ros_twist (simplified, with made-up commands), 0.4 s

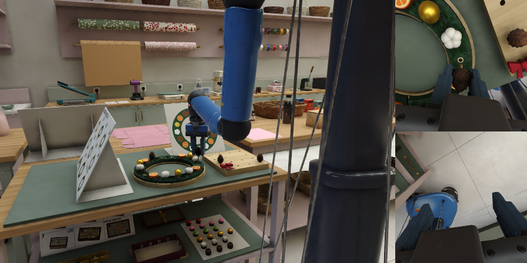R 554 -414 210, 0 0 -100, 0 -100 0, 94. L 419 311 105, 0 -1 -100, -36 -93 1, 28. Base. Camera -683 404 466, 97 -8 -24, -9 -100 -1

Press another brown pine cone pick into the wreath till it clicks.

right_twist: {linear: {x: 0.000, y: 0.000, z: 0.000}, angular: {x: 0.00, y: 0.00, z: 0.00}}
right_gripper: {position: 0.094}
left_twist: {linear: {x: -0.002, y: 0.004, z: -0.033}, angular: {x: 0.02, y: 0.01, z: 0.00}}
left_gripper: {position: 0.000}
cmd_vel: {linear: {x: 0.000, y: 0.000}, angular: {z: 0.000}}
